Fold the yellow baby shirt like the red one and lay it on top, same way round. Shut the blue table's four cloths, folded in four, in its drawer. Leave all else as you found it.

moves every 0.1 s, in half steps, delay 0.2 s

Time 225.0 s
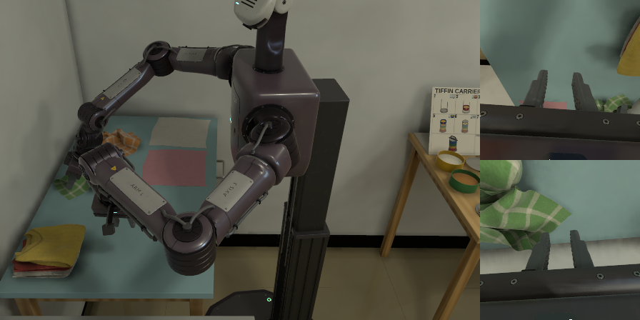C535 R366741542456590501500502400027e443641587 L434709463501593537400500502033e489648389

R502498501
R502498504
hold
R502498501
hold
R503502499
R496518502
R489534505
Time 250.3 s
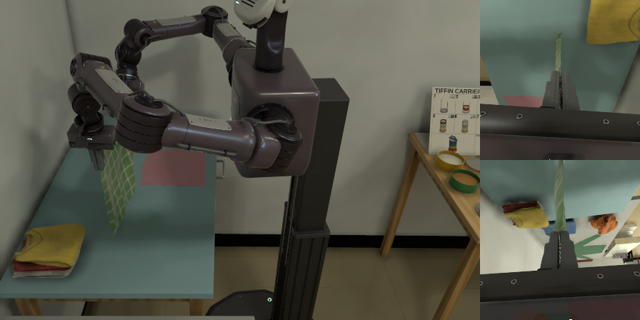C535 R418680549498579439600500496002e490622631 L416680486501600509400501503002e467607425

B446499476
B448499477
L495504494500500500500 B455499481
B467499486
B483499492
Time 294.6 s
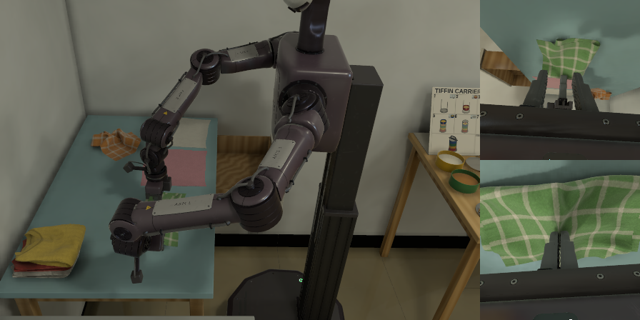C535 R446742518500600500504500600002e481640576 L449725464502571571400500502033e519646417

R504456505
R505454506
R507454505
R507454505
R507454505
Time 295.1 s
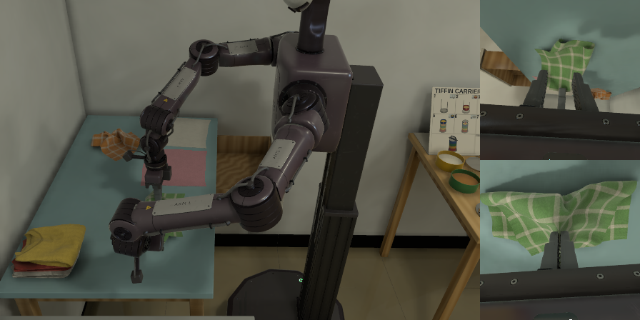C535 R446730519500600500504500600002e480634580 L449725465502571571400500502033e519646417

R505454506
R505454506e502468501
R508454506e504460498
R508458506e504466498
R505474503
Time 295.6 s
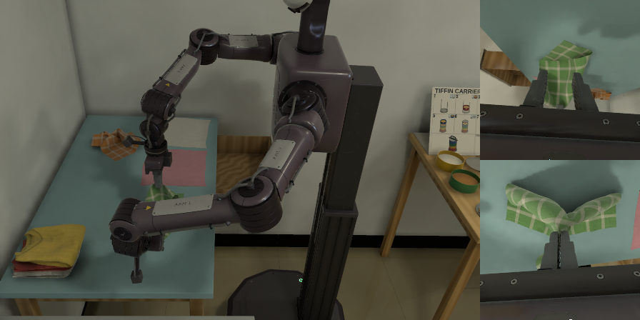C535 R447718520500600500504500600002e479625583 L449725465502571571400500502033e520646417

R502490504
hold
hold
hold
hold
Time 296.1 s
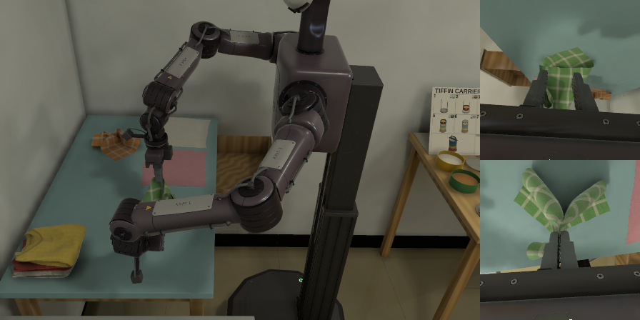C535 R447715520500600500504500600002e480622584 L449725465502571571400500502033e519646417

hold
hold
hold
hold
hold
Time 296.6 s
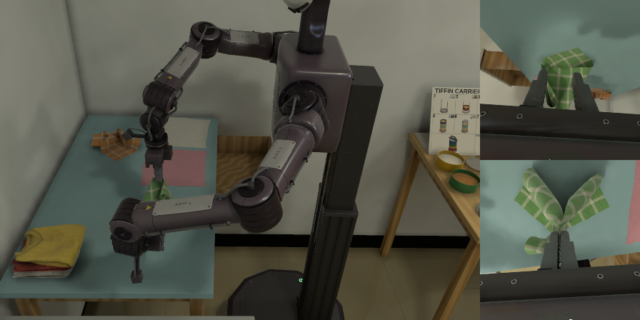C535 R447715520500600500504500600002e480622584 L450725464502571571400500502033e520646417

hold
hold
hold
hold
hold
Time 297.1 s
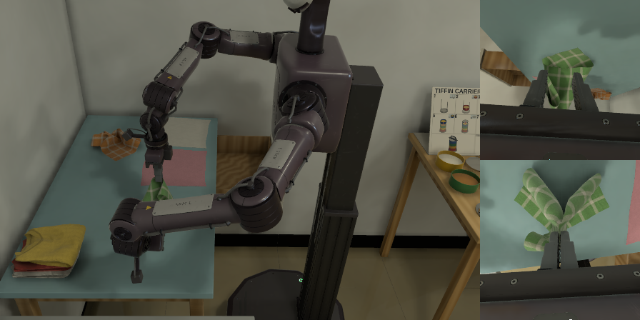C535 R447715520500600500504500600002e480622584 L450725465502571571400500502033e520646417

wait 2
R478516507500500510500
R455532513501500520500
R447538514499500523500
R447538514499500523500
R450542512500500524500
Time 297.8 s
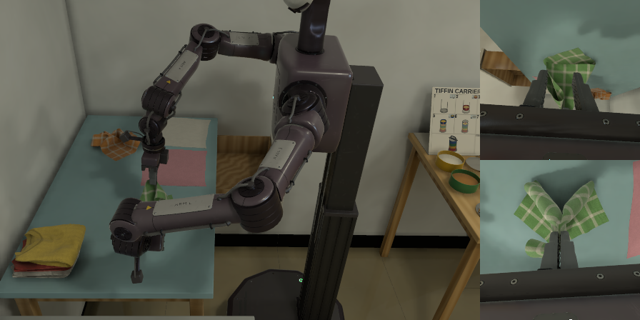C535 R439721522489599500504500600002e479625584 L450725464502571571400500502033e519646417

R455546508500500524500
R459546506501500523500
R459546506501500523500
R459546506499500523500e502554494
R461542507499500523512e502562504
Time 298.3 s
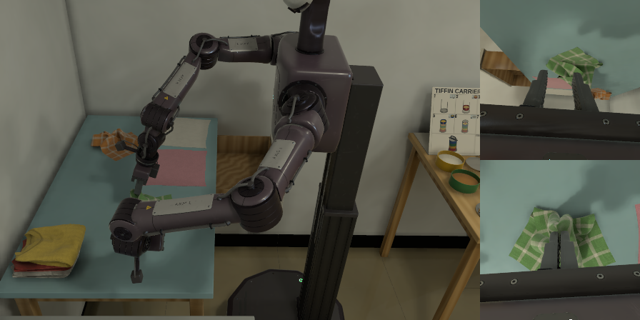C535 R426734524468595501504500600002e479632581 L450725464502571571400500502033e520646417

R477526509500500514500e503542499
hold
hold
hold
hold
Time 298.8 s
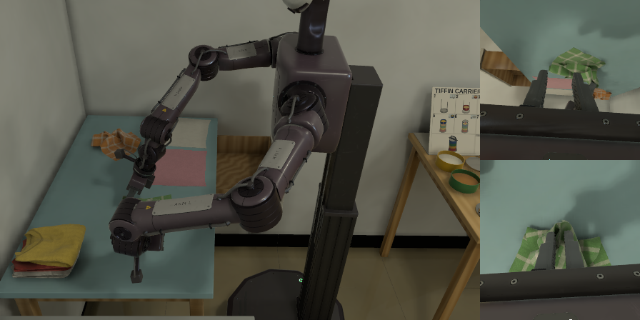C535 R420740525458591501504501600014e480640582 L449725465502571571400500502033e520646417

R503498502500500500514
hold
hold
hold
hold
hold
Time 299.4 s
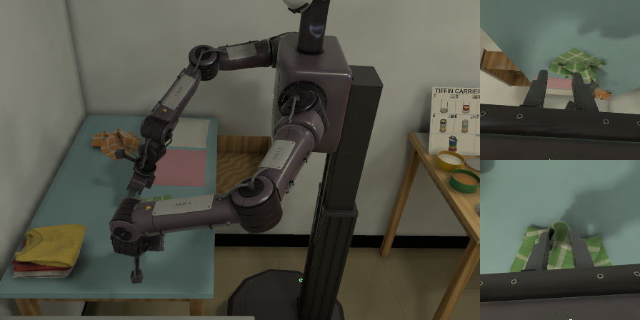C535 R420740524458591501504501600028e480640582 L450725465502571571400500502033e520646417

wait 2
R506480512496512495500 L503488514494500501500
R512464521492522490500 L499478526490500500500
R515458525492524487500 L498472530487500501500
R515458525490524486500 L499472533487500501500
R513458523490526486500 L498472530487500501500
R514460522493526485500 L500472529487502501500
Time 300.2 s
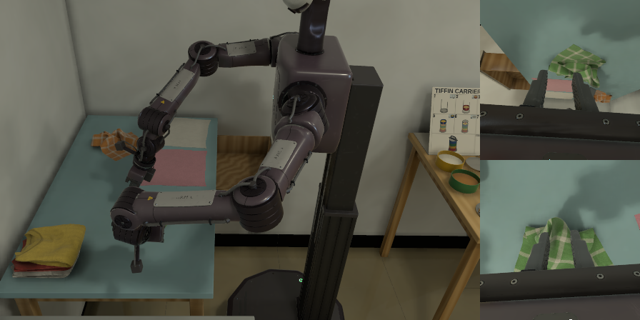C535 R422733528465594502519505598028e478637588 L449721469501576565400500502033e520644416

R515458520492524487500 L498472530487502501500
R514456522492524487500 L498472530488500499500
R516458523492526487500 L498472530487500501500
R517460524492526487500 L500474529487500501500
R521468536492526490500 L498472530487500501500
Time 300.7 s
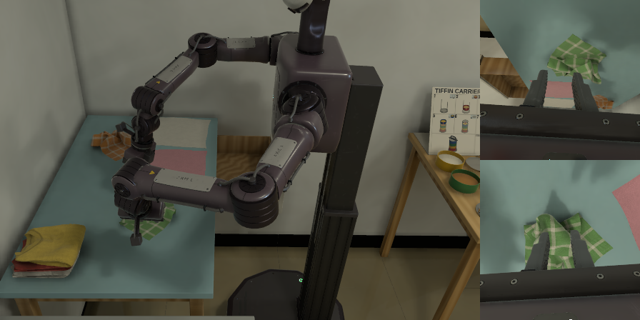C535 R425721534478598501544509590028e478633594 L448713477501583556400500503033e517643417

R526476547492528490500e503464541 L498472530487500501500
R529480554492528490500e505452545 L498472530487500501500e468482515
R530480555493528493500e509458547 L500472529488500499500e467474516
R531482553493528493500e512464547 L500472529488500499500e466474518
R530480552491528492500e515474549 L500474529487500501500e467476523
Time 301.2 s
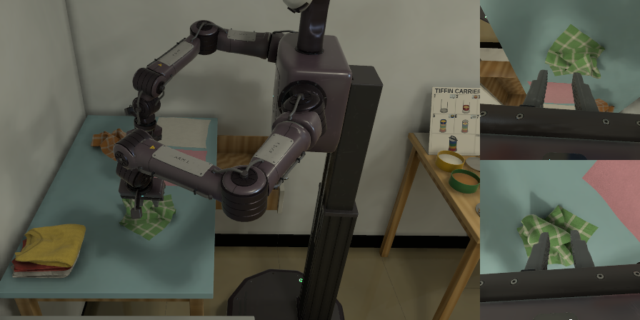C535 R431714545487599498566510574028e479624608 L447706485501589545400500503033e511639420

R530480552492528490500 L498472530487500501500e464474521
R530480552494528491500 L498474528487500501500e467472523
R529480554493528493500e521486554 L500484517e477482516
R530480552491528492500e524484550 L503494507
R531480550491528492500e527490553
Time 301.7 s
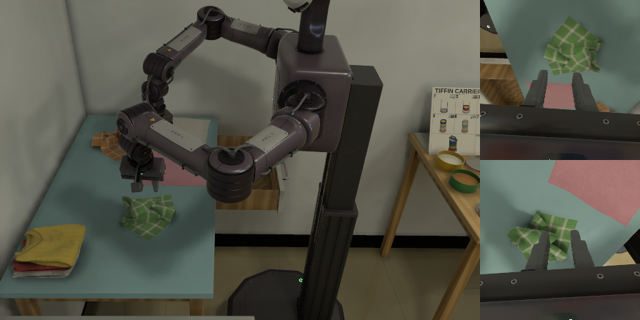C535 R440708560494600493586509550028e484618624 L445699492501594534400500503033e504632424

R529480549493528493500
R530480552494528491500
R526480550493526493500
R517488531496516495500
hold
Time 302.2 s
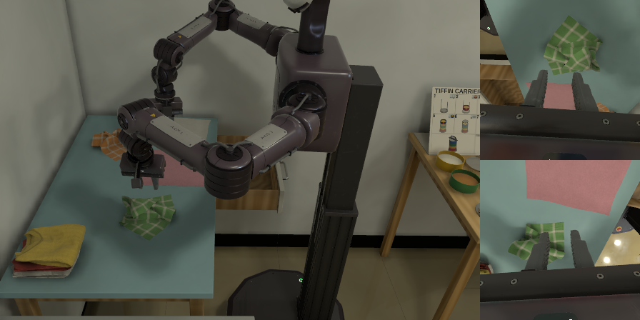C535 R447703573499599487596505527028e494617640 L446699492501594535400500503033e504632424

hold
hold
hold
hold
hold
